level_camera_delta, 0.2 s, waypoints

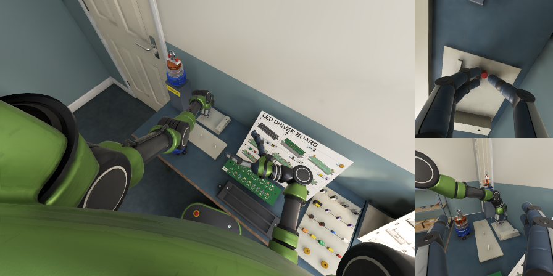R 139 628 295, -62 0 78, 78 0 62, 126, tips 0 -75 146, 12 74 147, -12 74 147. L 0 905 651, 0 100 0, 44 0 90, 12, tips 0 16 145, 12 -13 146, -12 -13 147. Camera 925, 0 89 46, 100 0 0

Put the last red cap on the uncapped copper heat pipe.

R500500500500500500500t500500500i500500500m500500500 L500501500499500500493t500496500i500503500m500503500
